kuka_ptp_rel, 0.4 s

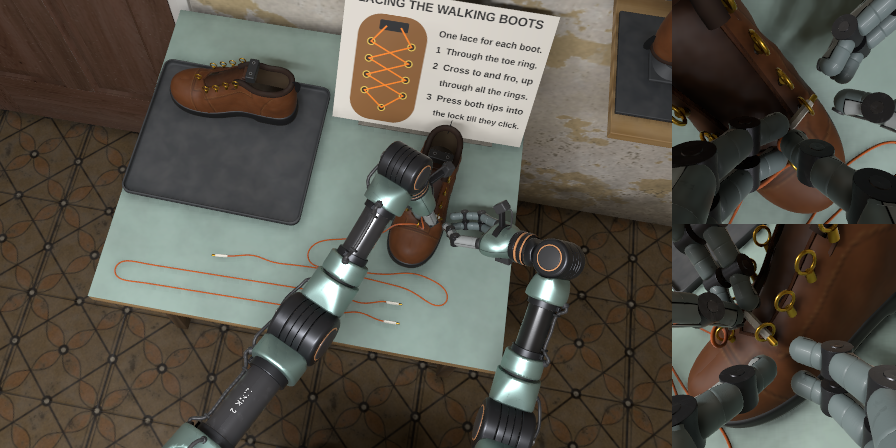R joints 52 0 66 52 -92 57, 698 -55 848, 26 79 -56, 79 -50 -34, 8, tips 0 -13 146, 12 12 147, -12 12 147. L joints 75 -17 39 6 -103 67, 697 8 867, 14 -23 -96, -67 -73 8, 0, tips 0 6 147, 12 -5 148, -12 -5 148. Torso joints 489. Base. Camera 142 16 2144, 35 11 -93, 32 -95 1

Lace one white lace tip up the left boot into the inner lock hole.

R: PTP_REL {A1 0.20, A2 -1.22, A3 -1.25, A4 -1.10, A5 1.07, A6 -0.50}
L: PTP_REL {A1 0.70, A2 -0.81, A3 -2.41, A4 -0.21, A5 1.82, A6 0.60}
L: GRIP(0.3)
